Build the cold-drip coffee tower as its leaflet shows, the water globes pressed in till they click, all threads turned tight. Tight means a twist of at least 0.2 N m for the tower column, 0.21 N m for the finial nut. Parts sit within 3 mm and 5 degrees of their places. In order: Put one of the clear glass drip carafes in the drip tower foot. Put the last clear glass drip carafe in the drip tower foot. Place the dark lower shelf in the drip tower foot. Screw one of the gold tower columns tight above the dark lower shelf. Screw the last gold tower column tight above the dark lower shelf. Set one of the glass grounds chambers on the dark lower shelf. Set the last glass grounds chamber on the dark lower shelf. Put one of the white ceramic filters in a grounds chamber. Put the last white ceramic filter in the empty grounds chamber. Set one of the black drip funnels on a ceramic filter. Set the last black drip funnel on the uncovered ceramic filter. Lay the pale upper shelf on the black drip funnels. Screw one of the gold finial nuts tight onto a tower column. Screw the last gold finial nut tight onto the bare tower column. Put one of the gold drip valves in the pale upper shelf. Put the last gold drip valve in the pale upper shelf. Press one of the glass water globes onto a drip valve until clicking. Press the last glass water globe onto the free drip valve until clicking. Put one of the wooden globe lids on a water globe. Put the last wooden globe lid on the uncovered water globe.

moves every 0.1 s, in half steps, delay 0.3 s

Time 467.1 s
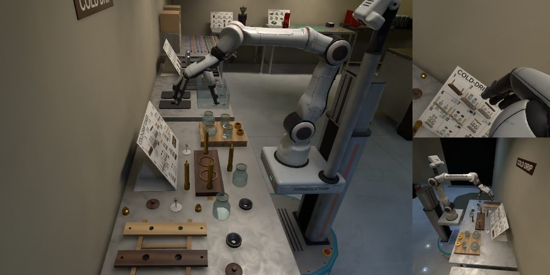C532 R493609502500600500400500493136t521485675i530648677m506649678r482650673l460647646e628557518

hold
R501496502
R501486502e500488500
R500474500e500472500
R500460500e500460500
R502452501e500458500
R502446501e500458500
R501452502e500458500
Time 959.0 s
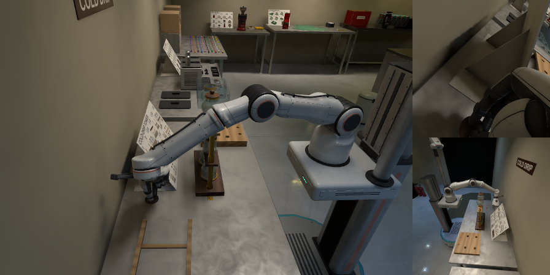C532 R448691448500600500492500600006t522554676i534581678m509581678r486557586l470557578e545582443

R498398499500480500500
R501404502499480498500
R505410505499480498500r500502498l500501499
R507410509500478500500
R510408514500478500500
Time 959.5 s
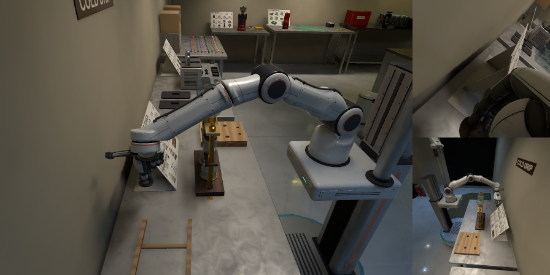C532 R445665446500600500478500597006t522554676i534581678m509581677r486559581l469558573e551565444

R516410520500478500500
R521418525500480500500
R524424527500482500500
R524428528500482500500
R529424536500480500500
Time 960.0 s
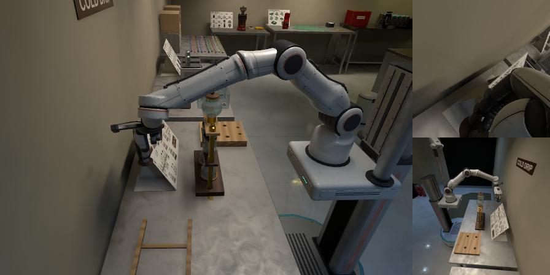C532 R447641448500600500458500591006t522554676i534581678m509581677r486560579l469559572e561547449

R536426542500480500500
R539432545500480500500
R540440547499480498500
R543442550499480498500
R549444557500478500500
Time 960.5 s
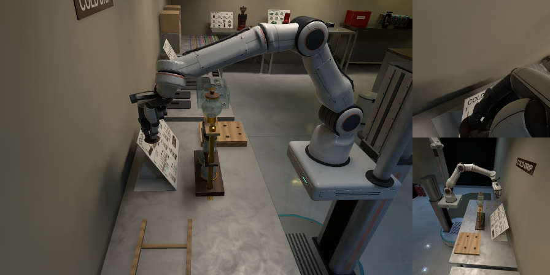C532 R455621457500600500442500581006t522554676i534581678m509581677r486560579l469559572e576532456

R555444564500478500500
R558446569500476500500
R559448571500476500500
R561450572500476500500
R564452576499476498500
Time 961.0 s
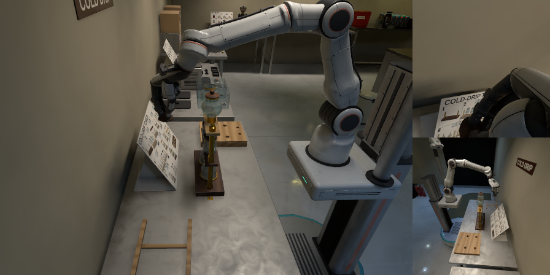C532 R467606471500600500426500568006t522554676i534581678m509581677r486560579l469559572e595521465

R566456575501476498500
R567456577502474499500
R567458577500476500500
R566460579500480500500
R564468576499482498500
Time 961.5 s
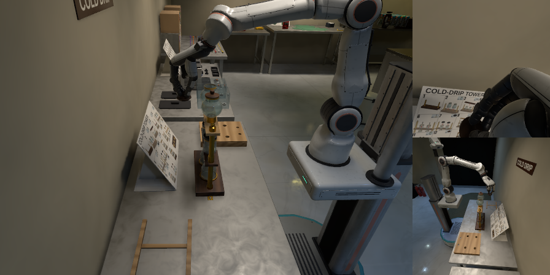C532 R483593491500600500412500548006t522554676i534581678m509581677r486560579l469559572e616516469

R561476570501486498500
R552488560501490498500
R541500549
R528514534
R518528520
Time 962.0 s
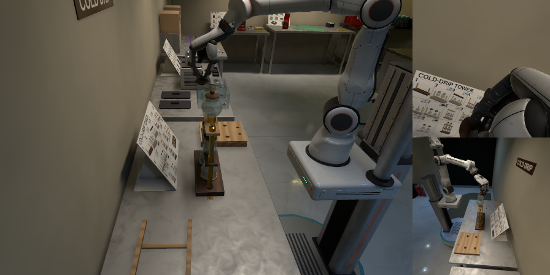C532 R500584511500600500405500531006t522554676i534581678m509581677r486560579l469559572e629515467

R508528508502498499500
R503514503
Ri498492497r499501500
hold
hold
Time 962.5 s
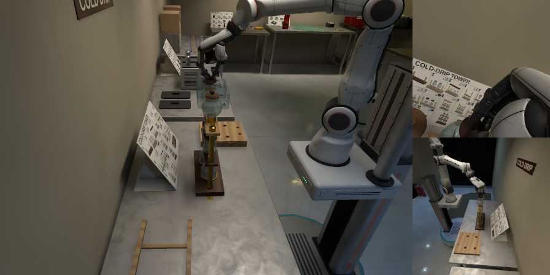C532 R507588519500600500404500528006t522554676i534581678m509581677r486560579l469559572e630515466

hold
hold
R499500498
hold
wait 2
R504500499498500501500
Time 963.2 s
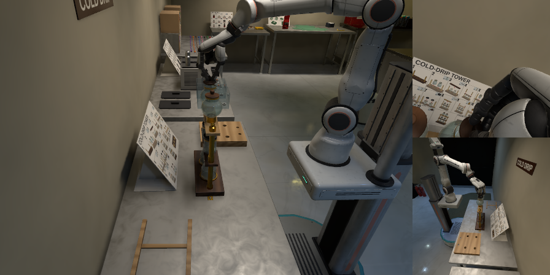C532 R506588519500600501404500528006t522554676i534581678m509581677r485561580l469559572e630515466

R504502499
R504504499
R504506499
R504508499
R502510499
R502510499
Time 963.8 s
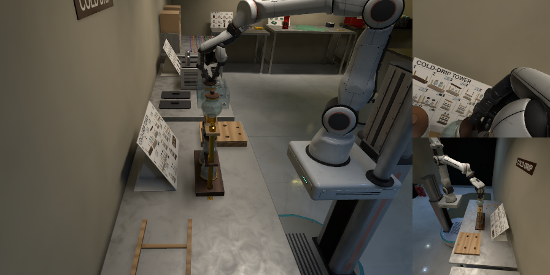C532 R507589519500600500404500528006t522554676i534581678m509581677r485561580l469559572e631515466

R502510499
R502506499
hold
hold
Rt500507498i499496499m500497499
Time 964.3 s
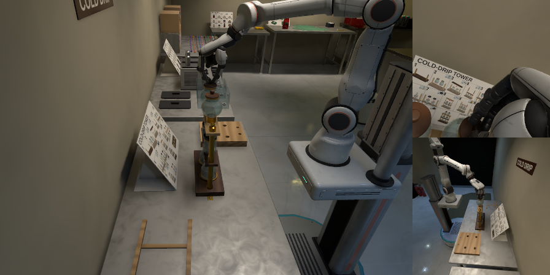C532 R507592519500600500404500528006t522554676i534581678m509581677r485561580l469559572e631515466

Rt499500500i500499500m500499500
Rt500499500i500501500m500501500
Rt500499500i500502500m500502500
Rt500498500i500503500m500503500
R500500500t500498500i500503500m500503500
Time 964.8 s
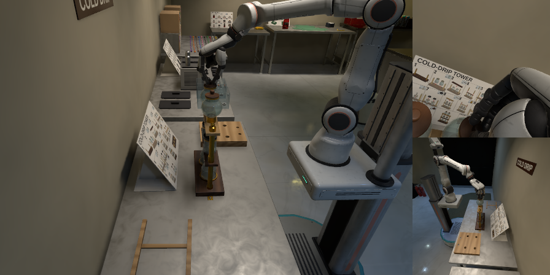C532 R507592519500600500404500528007t521553677i534581678m509581678r485561580l469559572e631515466

Rt500493500i500507500m500507500r500497504l501498503
Ri499507500m500508500r501495505l501497505
Rm500505500r500498508l501497508
Ri500501500m501500500r500499505l500499505
R502492499t500495500i500503500m500502500r500500504l500499503
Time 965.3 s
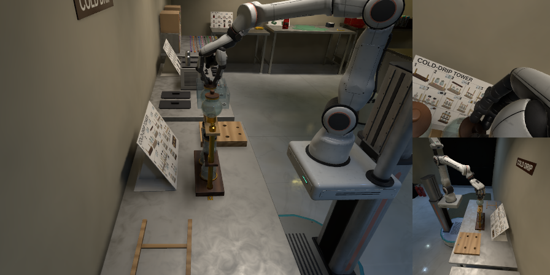C532 R507592519500600500404500528018t521547677i534587678m509587678r486559582l469558574e631515466

R502480499r500500503l501500502
R506468498r500500503l501500502
R513458494r500500503l501500502
R530460488t500495500i500505500m500505500r500500503l500500503
R550466478t500490500i500510500m500511500r500500503
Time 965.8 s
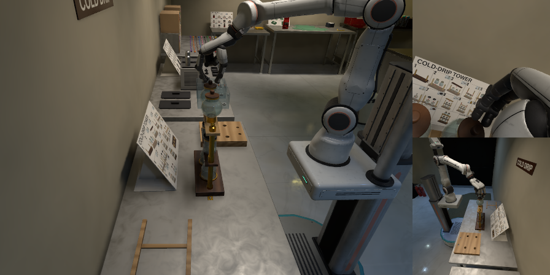C532 R507590519500600500404500528031t521540677i533593678m509592678r486557589l469556581e631515466

R558478476t500485500i500515500m500515500
R552488477t500485500i500515500m500515500l501500501
R536496486
R515498494
R502500499
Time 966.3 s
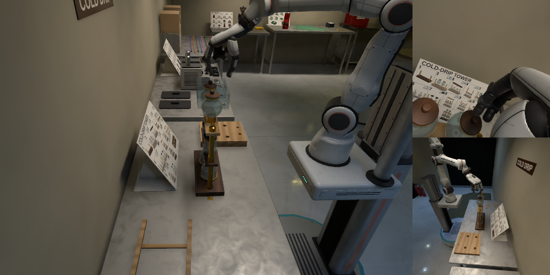C532 R518581514499600500404499528056t521528677i533605678m509605678r486557594l469556584e641516461

hold
hold
hold
hold
hold
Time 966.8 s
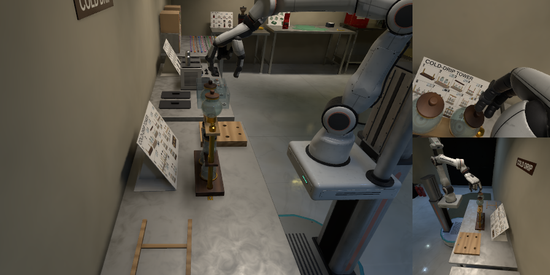C532 R521581513500600500404500528070t521521677i533612678m509612678r486557594l470556585e644517458

hold
hold
hold
hold
hold
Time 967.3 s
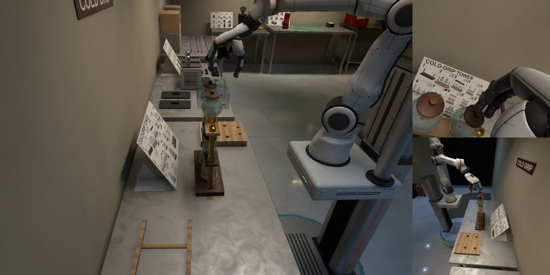C532 R521581513500600500404500528070t521521677i533612678m509612678r486557594l470556585e644517459

hold
hold
hold
hold
hold
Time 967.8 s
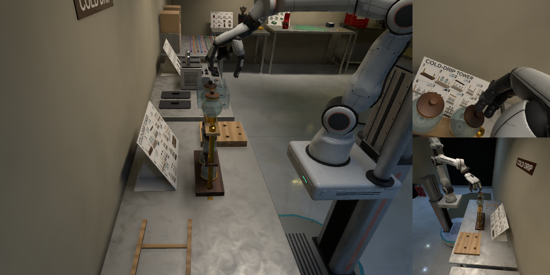C532 R521581513500600500404500528070t521521677i533612678m509612678r486557594l470556585e644517459

done
